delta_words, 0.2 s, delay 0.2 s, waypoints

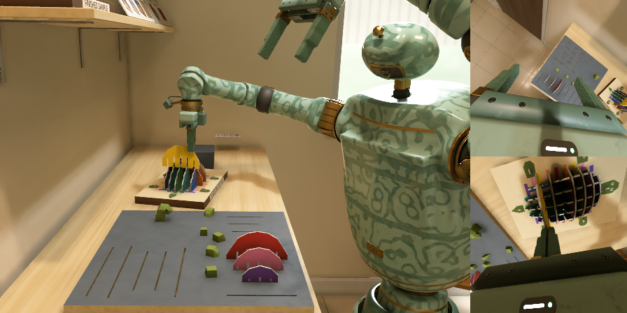R -134 332 1346, -1 100 1, 18 -1 98, 2. L 81 17 751, -48 85 -23, -43 0 90, 110. Base. Camera 490, 0 26 97, 100 -2 0

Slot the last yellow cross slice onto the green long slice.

R left 1 down 31 tipnear 1 cw 1 tipright 1 close 2 L near 1 tipaway 0 B499499500
